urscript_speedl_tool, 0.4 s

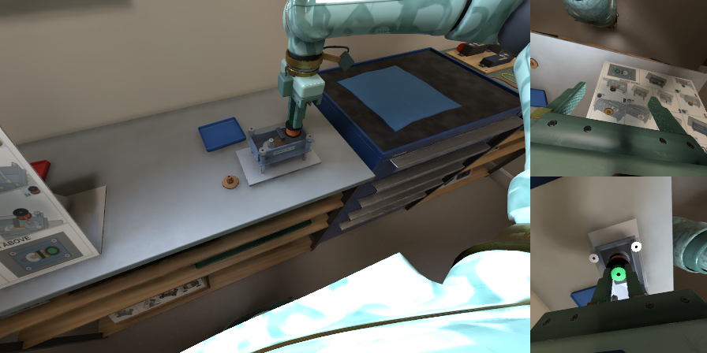R 73 321 396, 0 100 0, 32 0 -95, 23. L -422 171 87, 1 100 0, -94 1 -35, 110. Base. Head -21 55. Camera 1277, 0 82 57, 100 0 0

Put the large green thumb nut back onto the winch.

speedl(in_tool([-0.001, 0.002, 0.000, 0.00, 0.00, 2.24]), a=5) # right
rq_move(220) # right
speedl(in_tool([0.000, 0.000, 0.000, 0.00, 0.00, 0.00]), a=5) # left
rq_move(0) # left
set_base([0.000, 0.000, 0.000])
set_head([0.00, 0.00])
